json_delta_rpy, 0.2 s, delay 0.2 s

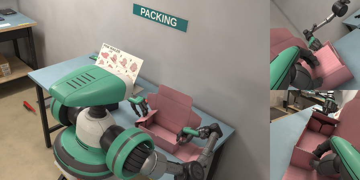R 496 -146 902, -33 25 -91, 0 97 26, 0, tips 17 44 123, 22 55 126, 8 55 127, -10 43 56, -22 42 50. L 468 131 951, 7 -56 -83, -11 82 -56, 30, tips 15 -25 124, 24 -69 125, 6 -70 125, -10 -41 66, -22 -39 59. Base. Camera -465 -665 1911, 62 57 -54, 71 -70 6

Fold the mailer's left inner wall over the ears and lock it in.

{"left": {"position": {"x": 1.2, "y": -10.5, "z": -9.8}, "rotation": {"roll": 5.5, "pitch": 0.6, "yaw": -0.1}}}
